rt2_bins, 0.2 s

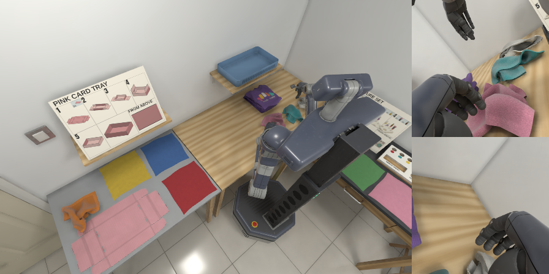R 425 -433 193, 15 -15 -98, 70 -68 21, 52, tips 15 14 125, 21 80 126, 4 80 126, -13 81 122, -27 83 109. L 302 -134 72, 22 -48 -85, -38 76 -53, 44, tips 15 -18 124, 21 -77 125, 4 -77 125, -13 -77 122, -28 -79 109. Base. Camera -188 747 1225, 49 -32 -81, -52 -85 2

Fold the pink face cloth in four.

0 128 128 128 128 128 128 118 128 128 128 128 128 128 128 128 128 128 128 128 128 128 128 135 121 121 119 122 114 150 128 128 128 128 127 129 129 128 128 128 129 128 128 129 128 128 128 128
